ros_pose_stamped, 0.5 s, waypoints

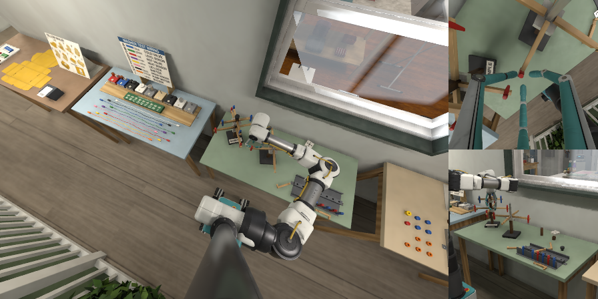R 506 1 232, 2 -5 -100, -96 -27 -1, 31, tips 0 -22 199, 19 11 199, -19 11 199. Base. Camera 39 19 1178, 35 15 -92, 39 -92 0
pose: {position: {x: 0.5057, y: 0.0006, z: 0.2315}, orientation: {x: 0.797, y: -0.603, z: 0.023, w: 0.012}}
gripper: {position: 0.0307}
thumb: {thumb_x: 0.0000, thumb_y: -0.0216, thumb_z: 0.1994}
index: {index_x: 0.0187, index_y: 0.0111, index_z: 0.1994}
middle: {middle_x: -0.0190, middle_y: 0.0108, middle_z: 0.1994}
base: {forward: 0.0000, left: 0.0000, turn_left: 0.000}

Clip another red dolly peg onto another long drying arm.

pose: {position: {x: 0.4669, y: -0.1376, z: 0.2392}, orientation: {x: 0.518, y: -0.855, z: 0.020, w: 0.001}}
gripper: {position: 0.0318}
thumb: {thumb_x: 0.0000, thumb_y: -0.0220, thumb_z: 0.1994}
index: {index_x: 0.0193, index_y: 0.0114, index_z: 0.1994}
middle: {middle_x: -0.0196, middle_y: 0.0110, middle_z: 0.1994}
